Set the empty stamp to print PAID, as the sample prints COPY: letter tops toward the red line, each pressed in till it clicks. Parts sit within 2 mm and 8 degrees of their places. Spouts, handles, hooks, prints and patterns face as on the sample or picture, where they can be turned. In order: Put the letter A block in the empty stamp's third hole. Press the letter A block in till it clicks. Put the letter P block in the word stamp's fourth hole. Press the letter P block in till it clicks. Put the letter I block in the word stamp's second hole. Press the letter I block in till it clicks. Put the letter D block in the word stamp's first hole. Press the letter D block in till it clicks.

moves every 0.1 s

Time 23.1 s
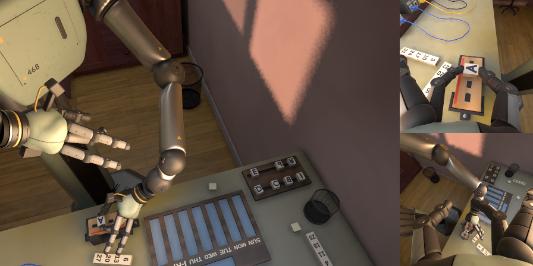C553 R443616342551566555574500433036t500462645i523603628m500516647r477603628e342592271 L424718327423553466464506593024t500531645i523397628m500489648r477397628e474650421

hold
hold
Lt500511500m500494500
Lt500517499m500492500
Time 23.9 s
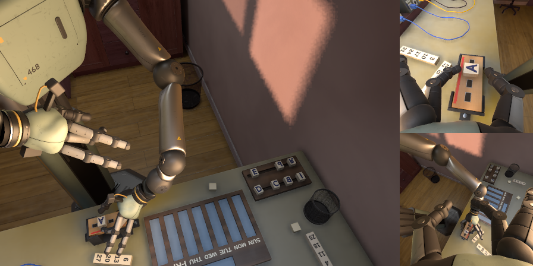C553 R443616342551566555574500433036t500462645i523603628m500516647r477603628e342592271 L424719327423553466464506593044t500545645i523397628m500483648r477397628e474650421

Lt500493500
Lt500496500
hold
hold
L500494502
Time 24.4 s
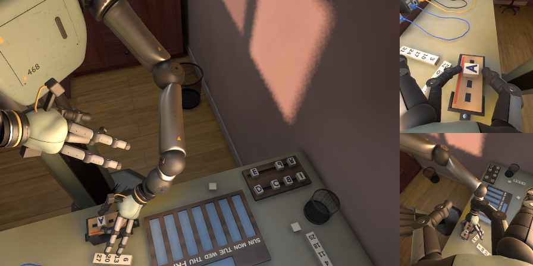C553 R443616342551566555574500433036t500462645i523603628m500516647r477603628e342592271 L424719327423553466464506593038t500540645i523397628m500484647r477397628e474650421

L500488501e506494501
L501486496
L503487490
L504493484
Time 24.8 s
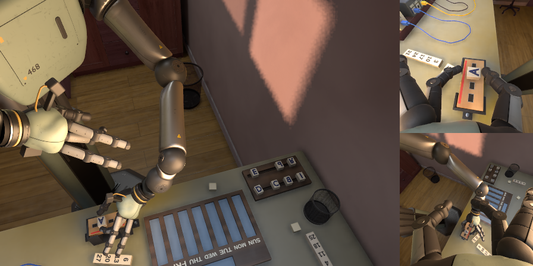C553 R443616342551566555574500433036t500462645i523603628m500516647r477603628e342592271 L424714325423553466463506593038t500540645i523397628m500484647r477397628e475648420

L504498482
L503504488
L502508497
R500499503 L502510502
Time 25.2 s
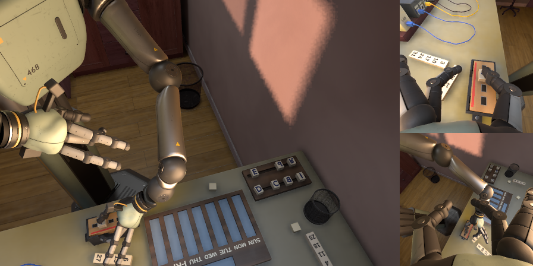C553 R443616342551566555574500433036t500462645i523603628m500516647r477603628e342592271 L426714319422553466464506593039t500540645i523397628m500484647r477397628e472645412

L503513503t500498500
L504517502
L505520501t500498501
L505523502t500497502
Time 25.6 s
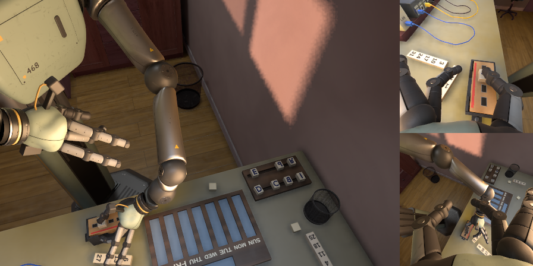C553 R443616343551566555574500433036t500462645i523603628m500516647r477603628e342592271 L426715319420551467464503593039t500541644i523397628m500484647r477397628e470643408

L506525503t500495502
L505525503t500493502
R501500499 L501500500500500500500t500492502
hold
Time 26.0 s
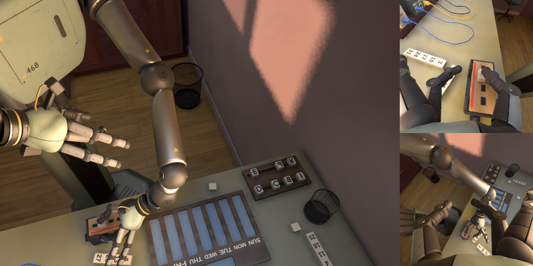C553 R443616342551566555574500433036t500462645i523603628m500516647r477603628e342592271 L426715319419550470463497593037t500538646i523397628m500484647r477397628e468642405

L499500498
hold
hold
hold
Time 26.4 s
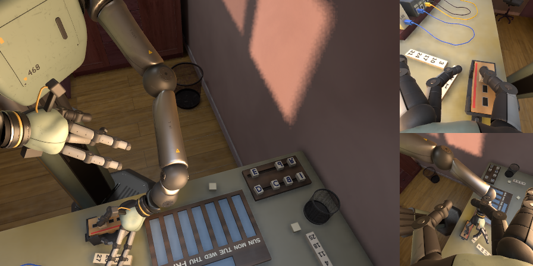C553 R444616342550566555574500433036t500462645i523603628m500516647r477603628e342592271 L426715318419549468464500593034t500535647i523397628m500484647r477397628e469643407

L502495503499500499500
L506489504
L516484509500499499500
L526483516501498497500
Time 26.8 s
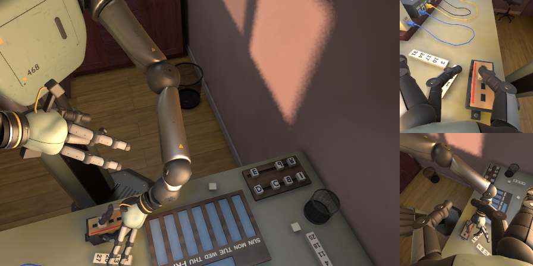C553 R443616342551566555574500433036t500462645i523603628m500516647r477603628e342592271 L428712319419550468463500593032t500534647i523397628m500484647r477397628e473643410

L527486517503495493500
L522490515505492490500
L518494513506490488500
L518495511506488488500
